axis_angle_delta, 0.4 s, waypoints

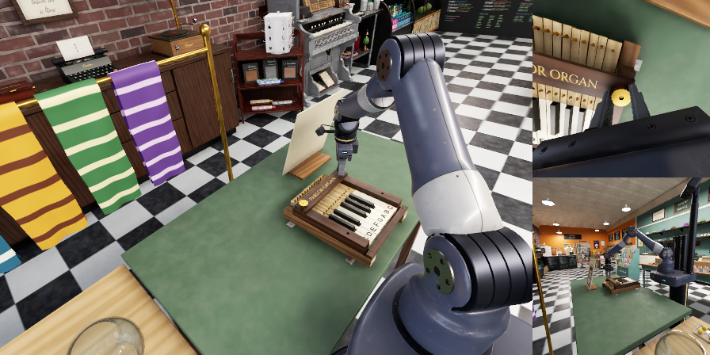R 487 -366 103, 0 0 -100, 55 -83 0, 27. Base. Camera 100 379 712, 57 -55 -61, -73 -68 -6

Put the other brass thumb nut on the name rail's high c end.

position: 0.0 0.0 -0.2; rotation: 0.00 0.00 -1.00 55.4; gripper: 1.5
base: 0.0 0.0 0.0
